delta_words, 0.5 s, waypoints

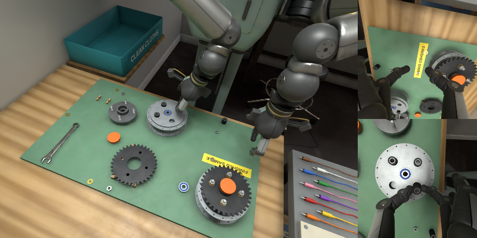R 57 533 524, -29 94 16, 26 -9 96, 13, tips 0 -17 144, 23 78 145, 0 14 147, -23 79 145. L 273 481 333, 0 100 1, -25 1 -97, 32, tips 0 26 145, 23 -103 129, 0 -24 146, -23 -100 132. Base. Camera 626, 8 76 65, 99 -10 0

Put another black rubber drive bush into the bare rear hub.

R right 1 down 3 tipaway 1 close 13t500519492i500500500m500471485r500500500 L right 0 close 1t500501500i500500500m500500500r500496496 B500500500
